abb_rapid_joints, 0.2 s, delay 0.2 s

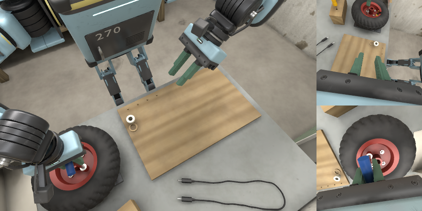R joints 114 59 -81 110 92 -98 52, 473 -303 138, 0 0 -100, -2 -100 0, 17. L joints 114 43 -73 118 108 -63 -16, 426 38 234, 0 -67 -74, -100 0 0, 30. Torso joints 421. Base. Camera 675 -144 620, -44 21 -87, 48 87 -3
T_ROB_R: MoveAbsJ [113.6,58.8,-80.7,109.6,92.0,-97.6,51.9], vmax, fine, tool0;
T_ROB_R: g_MoveTo 17.1;
T_ROB_L: MoveAbsJ [114.0,43.1,-73.4,117.8,107.5,-63.2,-15.6], vmax, fine, tool0;
T_ROB_L: g_MoveTo 29.9;
Set_torso [421.4];
Set_base [0.0,0.0,0.0];

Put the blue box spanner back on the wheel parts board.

T_ROB_R: MoveAbsJ [113.9,58.7,-80.2,109.6,92.4,-98.2,49.2], vmax, fine, tool0;
T_ROB_R: g_MoveTo 0.5;
Set_base [0.1,0.0,0.0];
